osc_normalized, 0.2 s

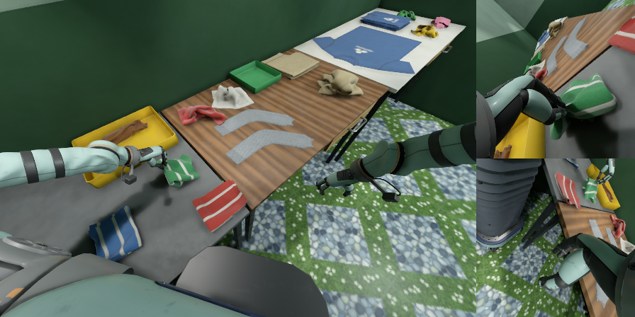R 423 -209 853, 0 -24 -97, 2 97 -24, 53, tips 13 7 104, 18 72 106, 3 72 105. L 400 386 855, 14 -7 -99, -89 42 -16, 0, tips 13 -25 104, 17 -37 103, 4 -35 104. Base. Head 14 49. Camera 121 21 1382, 56 16 -81, 25 -97 -2

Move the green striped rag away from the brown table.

[0.000, 0.000, 0.000, 0.000, 0.000, 0.000, -0.32, 0.000, 0.000, 0.000, 0.000, 0.000, 0.000, 0.000, 0.000, 0.000, -0.067, 0.051, -0.004, -0.001, -0.007, -0.025, 1.00, 0.000, 0.000, 0.000, 0.000, 0.000, 0.000, 0.000, 0.000, 0.000, 0.000, 0.000, 0.000, 0.000, 0.000]
